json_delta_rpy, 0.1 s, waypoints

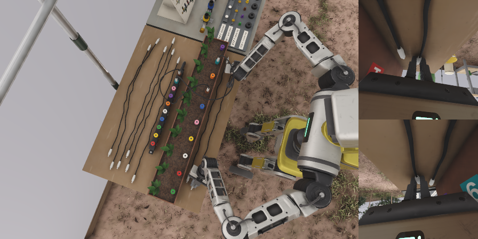R 405 -341 16, 10 -57 -82, 99 17 0, 11. L 408 360 16, 10 56 -82, -98 18 0, 11. Base. Camera 519 276 1135, 7 -19 -98, -94 -33 0

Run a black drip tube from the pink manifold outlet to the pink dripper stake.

{"right": {"position": {"x": 0.4, "y": -0.3, "z": 0.0}, "rotation": {"roll": 0.1, "pitch": 0.1, "yaw": 0.0}, "grip": 0.00}, "left": {"position": {"x": -0.6, "y": 0.2, "z": 0.0}, "rotation": {"roll": 0.0, "pitch": -0.4, "yaw": -0.1}, "grip": 0.00}, "base": {"forward": 0.1, "left": -0.2, "turn_left": 0.0}}
